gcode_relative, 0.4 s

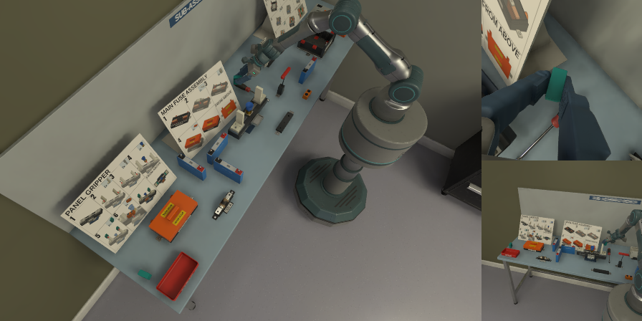R 689 381 128, 39 49 -78, 78 -63 -1, 19. Base. Camera -131 1174 1334, 32 -35 -88, -66 -75 6

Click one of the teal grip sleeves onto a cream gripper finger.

G91 G1 X-57.4 Y-6.4 Z72.0 A-0.3 B0.2 C-16.7 S0.0
